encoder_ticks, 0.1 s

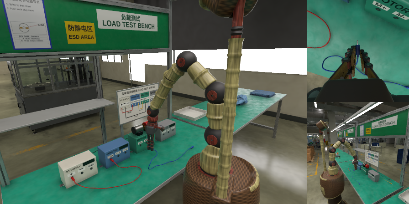R joints 14 4 35 109 4 27 -22, 485 -108 106, 8 1 -100, 7 -100 0, 11. Torso joints 213. Base. Camera -75 889 785, 45 -85 -29, -89 -46 -3
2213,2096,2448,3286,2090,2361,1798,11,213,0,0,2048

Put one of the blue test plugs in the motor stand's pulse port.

2290,2122,2444,3257,2071,2363,1862,0,213,0,0,2048
